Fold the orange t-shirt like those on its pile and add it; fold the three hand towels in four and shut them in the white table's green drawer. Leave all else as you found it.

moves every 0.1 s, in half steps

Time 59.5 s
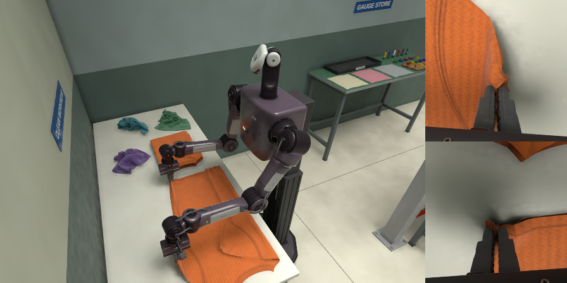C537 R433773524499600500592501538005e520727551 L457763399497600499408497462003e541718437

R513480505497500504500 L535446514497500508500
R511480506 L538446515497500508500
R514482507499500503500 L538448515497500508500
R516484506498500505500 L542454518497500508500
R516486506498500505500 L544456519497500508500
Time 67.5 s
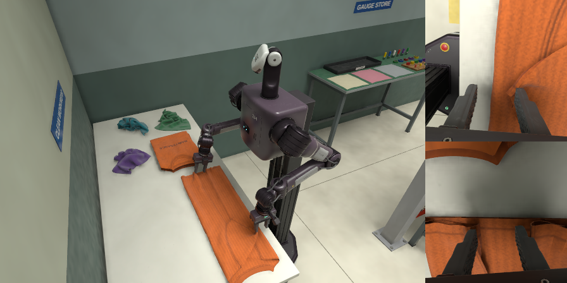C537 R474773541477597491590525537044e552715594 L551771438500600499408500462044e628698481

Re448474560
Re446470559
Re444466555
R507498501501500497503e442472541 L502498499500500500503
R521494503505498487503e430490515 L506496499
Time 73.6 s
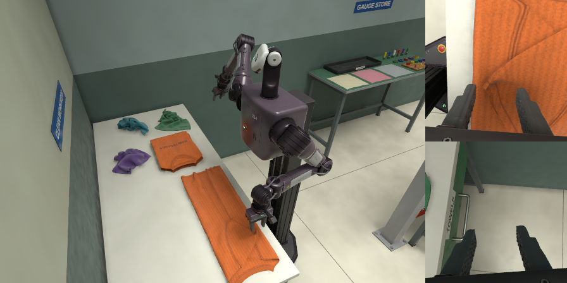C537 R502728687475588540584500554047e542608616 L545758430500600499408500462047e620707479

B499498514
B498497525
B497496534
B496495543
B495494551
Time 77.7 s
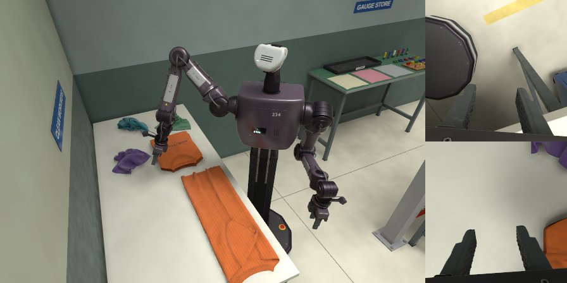C537 R415734520462592496496503600047e459606560 L609758434494600498492498400047e617725522

R552512414498496496500 L487498462497492504500
R553512415497494495500 L485500463499494503500
R555510415497494495500 L484500466499494503500
R555510415498496496500 L484498470499492503500
R555512415498496496500 L483498473498492505500
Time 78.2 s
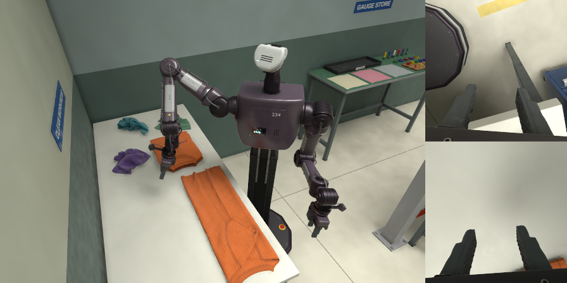C537 R429738496466594493491505600047e446619553 L604757424492600497499497400047e615727512

R556514416498494496500 L479500474498494505500
R556514416498494496500 L477498475499492503500
R556514416497496495500 L479498479499492503500
R558514416497496495500 L476500482498492505500
R557512423498496496500 L475500485498492505500
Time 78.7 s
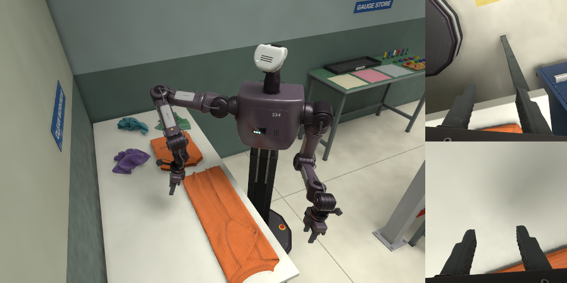C537 R443742474470595490488507599047e434649540 L598757417489599496505496400047e613728506

R543510445499496498500e495600447 L481498491
R530506464499496498500e499538456 L490500498500498500500
R523502474e498506459 L494500501502498499500
R520504477501498497500e499502461 L493498499502496499500
R519504475e499502461 L492498497
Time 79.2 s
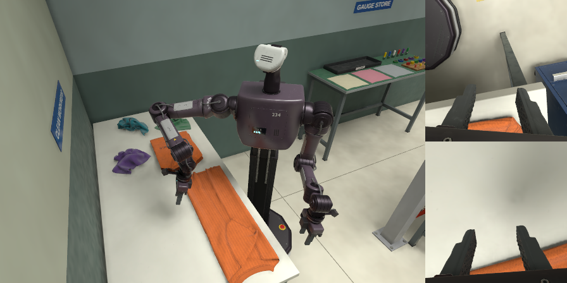C537 R452744462473595488485508599047e433662528 L594758415488599495510497401047e613728504

R521504475501498497500e501502460 L492500497500498500500
R531506457503496496500e502504439 L488502497499496498500
R548512438504494494500e511508411 L480502494501494497500
R560514421504494494500e518508397 L473502490503492496500
R564516419504492494500e526498395 L471502489501492497500
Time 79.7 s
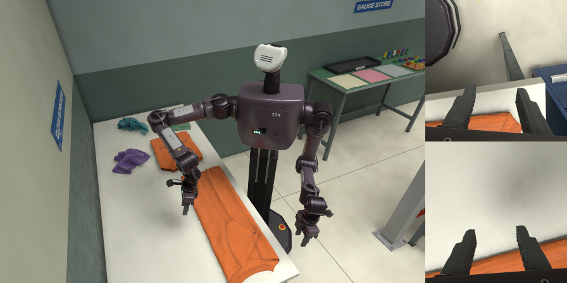C537 R462748446478597490481505598047e435663509 L588758413490599496515497401047e615728500

R563516422504492494500e532488399 L471504489501492497500
R564516424503494492500e540482402 L470504492502492499500
R564518424503494492500e546474405 L470506492502492499500
R562518425503492492500e558478407 L469506490501492497500
R561518423504492494500e562494416 L467506491503492496500
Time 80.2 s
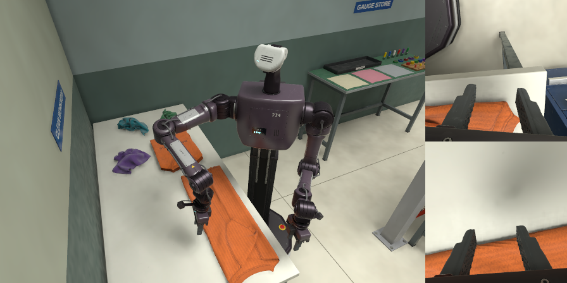C537 R479753424485599493474503597047e447658482 L579760410493600497522498403047e615728493

R564518424503494492500e565508426 L467508491503490496500
R567520427503494492500e570518432 L466508489501490497500
R565520427503492492500 L466508489501492497500
R565520427503492492500 L466508489501492497500
R568522428503492492500 L464510490501492497500
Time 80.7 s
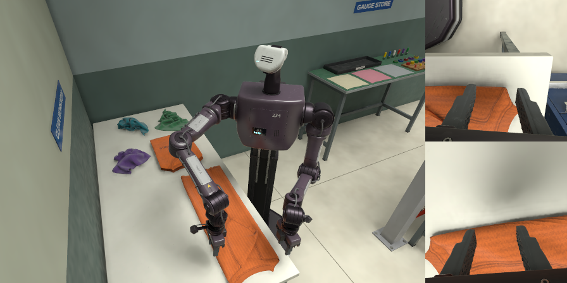C537 R496759403493600497468501595047e466662464 L570762407497600498531499405047e613727486

R568522428503492492500 L464512490501490497500
R565524432504492494500e631518450 L464510488503490496500
R555520443504494494500e635516463 L467508491503492496500
R542512454500496496500 L476506496
R524504476498498496500 L487504500500498500500
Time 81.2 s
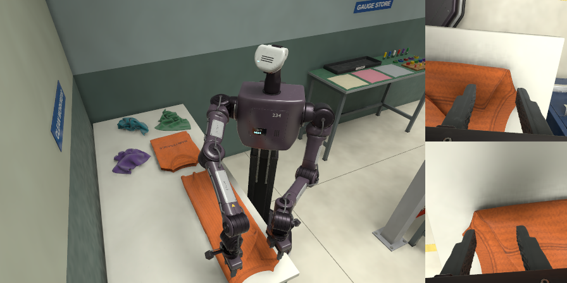C537 R513766385499600501462499592047e498668453 L561766404500600500538500407047e608724479

R508496494
hold
hold
hold
hold
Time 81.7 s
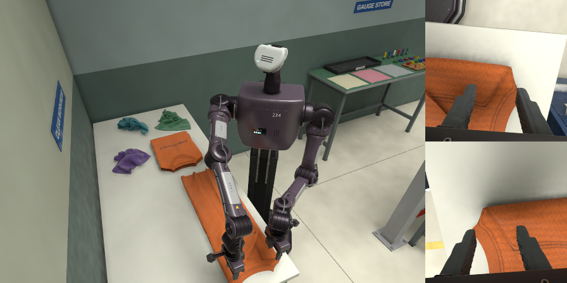C537 R514765384500600500462500592047e502668453 L560766404500600500538500407047e608724479

R501498506
hold
L499496503
hold
hold
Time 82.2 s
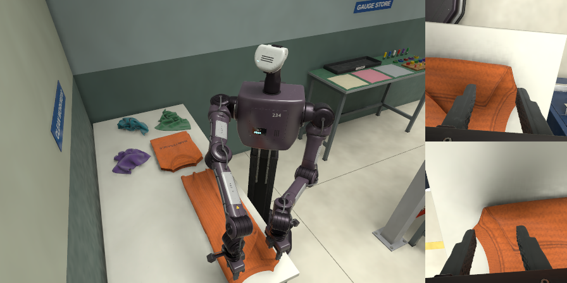C537 R514766384500600500462500592047e502669453 L560765404500600500538500407047e608724479

hold
R494518516 L498518510
R488538526 L496540520500498500500
R483544530 L493548523
R483540526500500500500 L494542520
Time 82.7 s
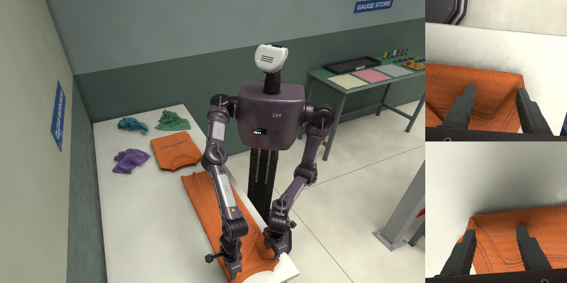C537 R511774388500600500462500592047e498671454 L559774407500600500539500408047e607725482

R491524518 L497524512
hold
R501498506500500500497 L501498502498500501497
R501498506 L501498502498500501509
hold
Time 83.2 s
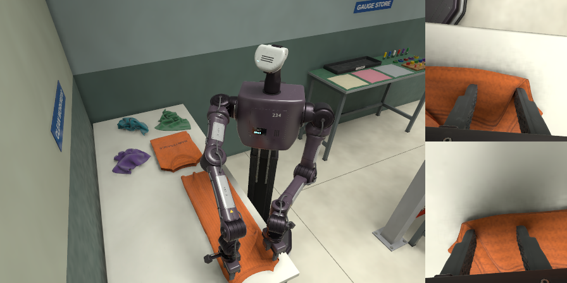C537 R510776389500600500462500592047e497673455 L558776408500600500539500408044e608725484

R500496504500500500496
R500498504500500500509
hold
hold
hold
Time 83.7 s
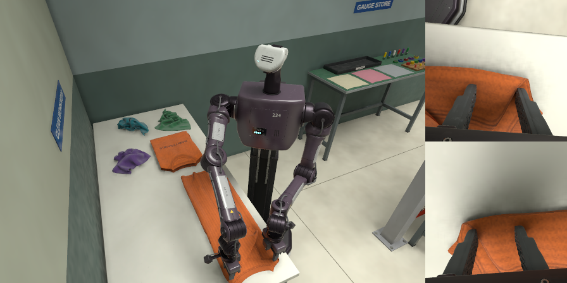C537 R510776389500600500462500592046e497673454 L558776408500600500539500408046e608725484

hold
hold
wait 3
R498496510
hold
hold
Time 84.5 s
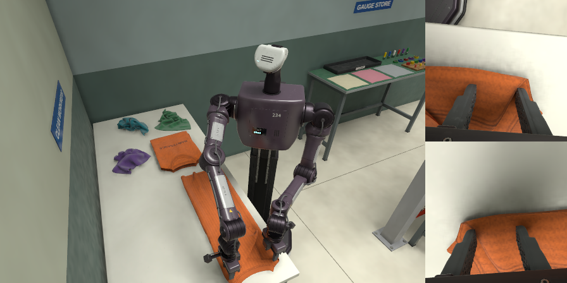C537 R510776389500600500462500592046e496673455 L558776408500600500539500408046e608725484

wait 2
L501500502
R501500506 L501504502
R501504506 L501506502
R500506504 L501506502
R500504504 L501504502
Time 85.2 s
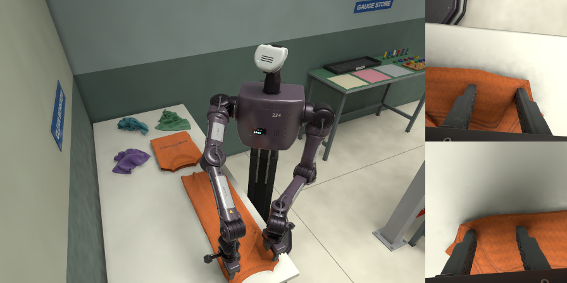C537 R510777389500600500462500592046e497674455 L558777408500600500539500408046e607725484

R500504504 L501504502
R500504504 L501504502
L501504502
hold
R500504504 L501506502
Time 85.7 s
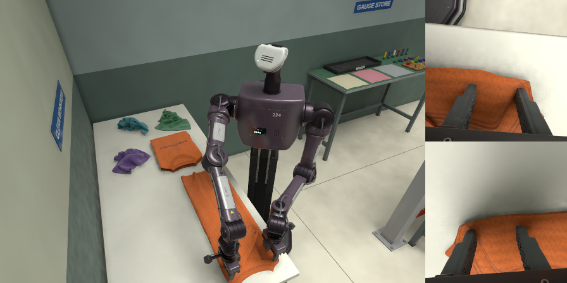C537 R510777389500600500462500592046e498675455 L558777408500600500539500408046e607725484

hold
hold
R500504504500500500493 L501506502500500500494
hold
hold
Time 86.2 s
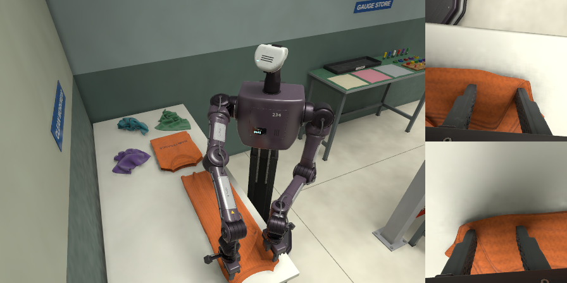C537 R510778389500600501462499592040e499675455 L558778408499600500539500408045e607725484

R500506504 L501504502
R500504504497500499494 L501504502499500498493
R499504507 L501506502
R497506508500500500493 L500506504500500500493
R498504510 L499506507
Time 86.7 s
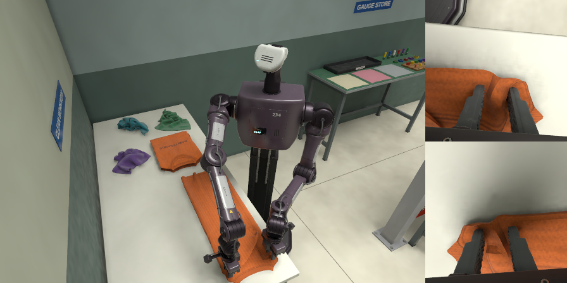C537 R510778390500600500462500592027e497674455 L558778408500600500539500408027e607725484

R498504510500500500492 L501506506500500500493
R498506510 L500506509
R498506510499500498493 L500506509499500498493
R496504511 L500506509
R496506511500500500493 L499506507500500500493
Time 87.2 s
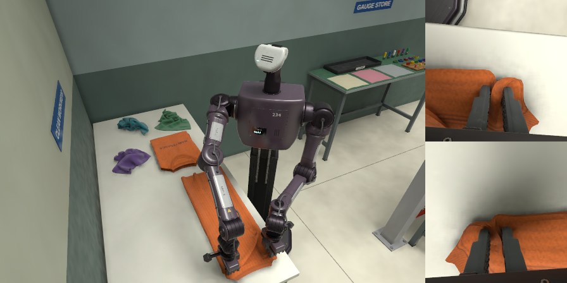C537 R510778391500600500461500592014e494674455 L557778410500600499539499408014e608726485

R496506511500500500493 L500506509502500499493
R496504511 L500506509
R496506511 L500506509
R496506511 L500506509500500500500
R496506511
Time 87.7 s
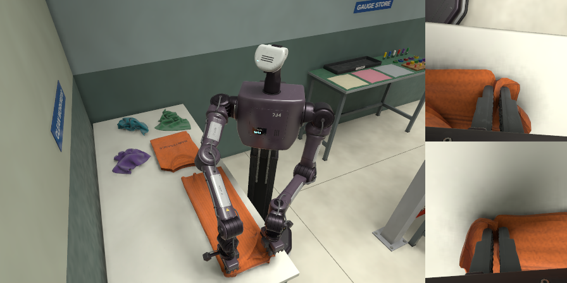C537 R509777392500600499461501592006e491673456 L557777411500600499539500408007e608726485

hold
R497506508
hold
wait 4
R494494511498502501500 L499494512496500502500
R492478517492502502500 L497480517489500505500
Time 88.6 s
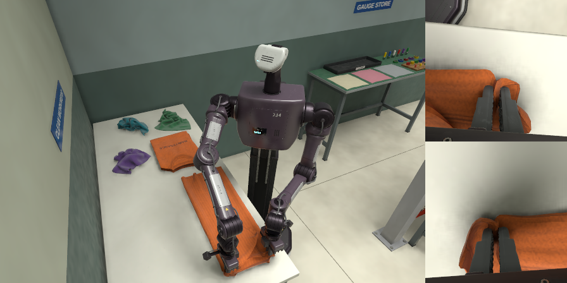C537 R509777393500600499462501592006e488673456 L557777411499600498539499408007e609726486

R490460522486502502500 L493460523482502508500
R490442525481502502500 L491444528479502512500
R490436527480502500500 L490438531477502513500
R490438527483500501500 L490440531478502510500
R490440527485500501500 L489440529480504509500
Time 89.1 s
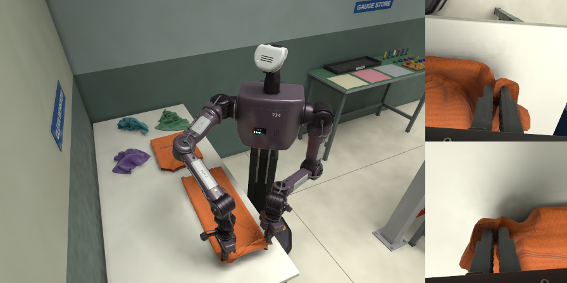C537 R506763399498598482463516591006e466664464 L554763419489597479538484409007e620728494

R490440527485502501500 L490440527480504509500
R489440527485502501500 L489442529482504508500
R490440531486502502500 L489442529483504506500
R488440532486502502500e462468533 L489440529483502506500
R489442529487502500500 L489442529486502507500
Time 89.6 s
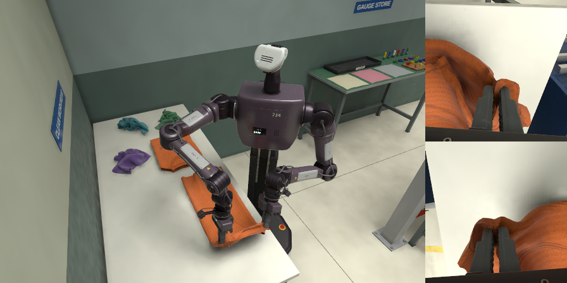C537 R503746407497595468464529589006e452656475 L551746426481591462537471412007e635725488

R491454524489502501500 L491454524489504505500
R494468516494502501500 L495468518493502503500
R498484510498500501500 L498482510496500502500
L500494504
hold
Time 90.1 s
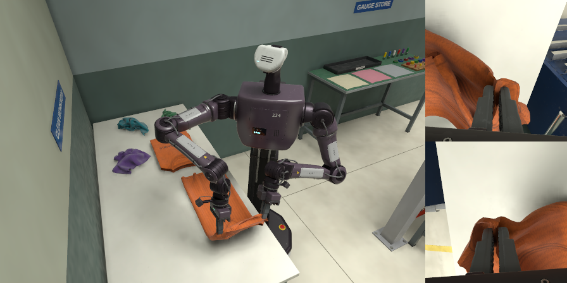C537 R501739410497593463464533587006e448653480 L549739430478588457536466413006e640722481

hold
R501498502
hold
R500498500
R501498497
hold
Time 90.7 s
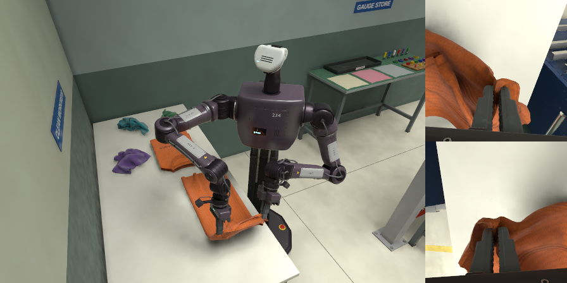C537 R501739410497593463464533587006e448653480 L549739430478588457536467413006e640722481

hold
hold
hold
R501500502498500501497 L501498502498500501497
hold
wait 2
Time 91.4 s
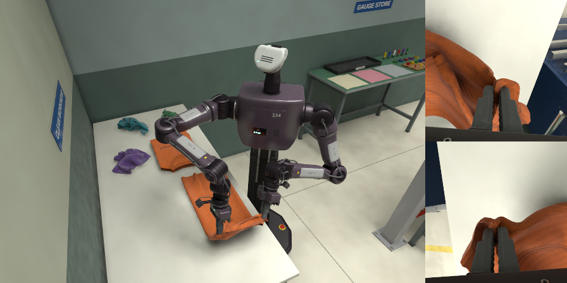C537 R501739410496593463464534587004e448653480 L549739430478587457536466413006e641722481

hold
hold
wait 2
B496497500
B489492500
B479485501
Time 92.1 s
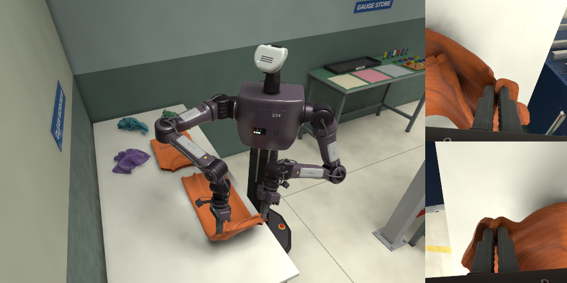C537 R501739411496593463464533587004e447653482 L549739431478588457537467413005e640722483

R498494510 B470478501
B462472501
B456468500
B452465501
B450463501
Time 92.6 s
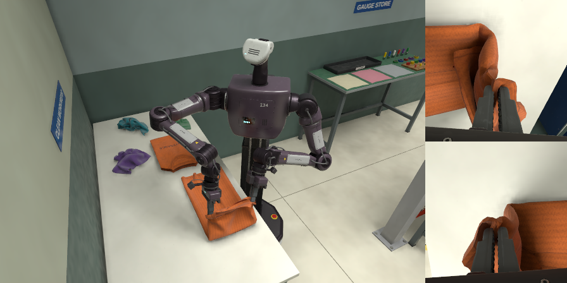C537 R491739436496593463464534587004e437653506 L538739456478587457537466413005e630721507

B449462501
B449462501
B451464501
B456467501
B461472501
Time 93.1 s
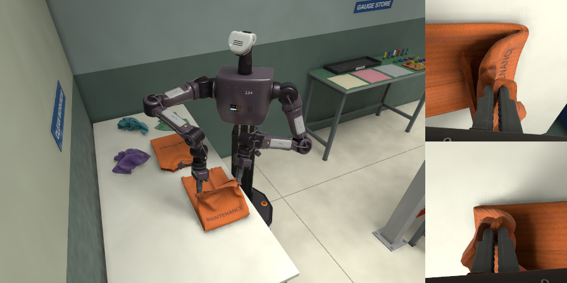C537 R477739467497593463464534587004e424653536 L525739487479587456537466414005e616722539

B468477501
B477483500
B486489500
L504500498
hold
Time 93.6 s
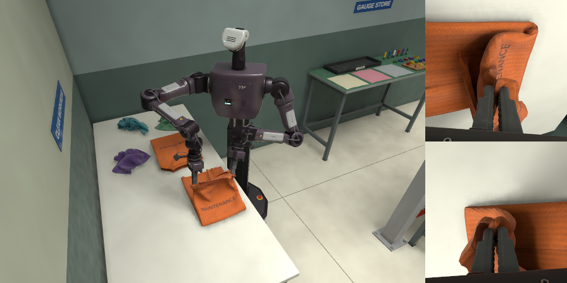C537 R472739480497593463463534587004e419653548 L519739500479587456537466414005e610722552

hold
hold
hold
hold
hold
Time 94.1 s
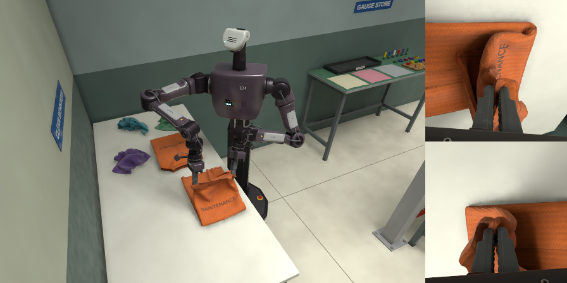C537 R472739479497593463463534587004e418653548 L520739500478587456537466414005e611722551

hold
hold
hold
hold
Le495506513
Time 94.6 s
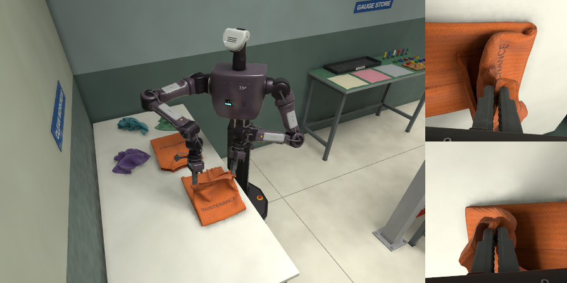C537 R472739479497593463463533587004e418653548 L520739499478587457537466414005e611722551

Le492508521
Le490510525
Le489510523
R500502509 L497504508
R496510520499500498500 L495512518501500497500e499498498
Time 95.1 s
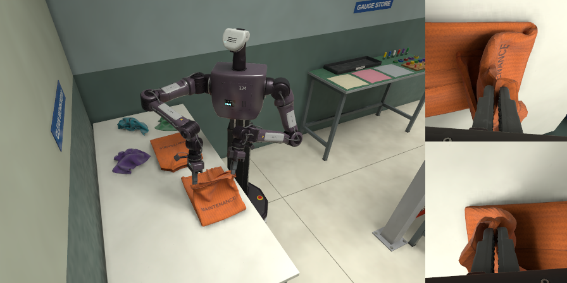C537 R472739480497593463463533587004e418653549 L519739500478587457537466414005e610723556

R489522534500498496500 L490520531502498495500e502494481
R484532545502498495500 L484530545503498492500
R481536553502498495500 L482534551503498492500
R483536552501498493500 L483536552503498492500
R483536552501498493500 L483538552503498492500
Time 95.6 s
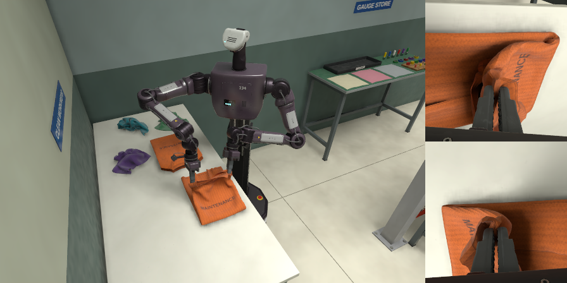C537 R468748491502593464464534587004e411657560 L515748511485589458537465414005e610720546

R482538551502498495500 L482538551503498492500
R482538551502498495500 L480538551505498491500
R482538551502498495500 L482538551507496490500
R483538552502498495500 L483538552507496490500
R482538551502498495500 L483538552504496489500
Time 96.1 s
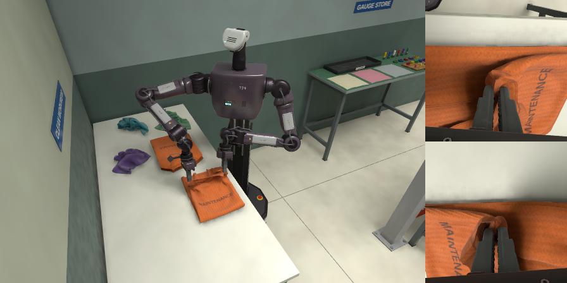C537 R462759505508594466464534587004e406661573 L509759525495592461536466413005e602720541

R482538551502498495500 L484538550504496489500
R483538548502498495500 L483538548505496491500
R485532543502498495500 L485534544505498491500
R488524532 L489526534504498494500
R494514520501500497500 L494514520503498496500
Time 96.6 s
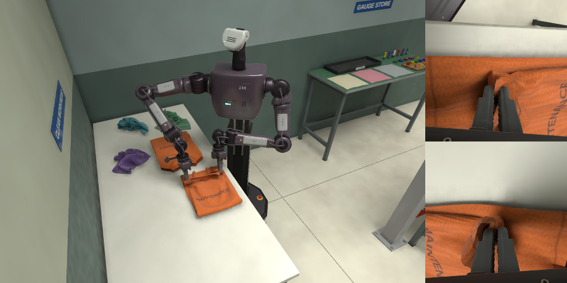C537 R457768517512594468464534587004e403663584 L505768536504593464536465413005e592723543

R499504507
R501500502
hold
hold
R500498504497500499500 L501500506498500496500
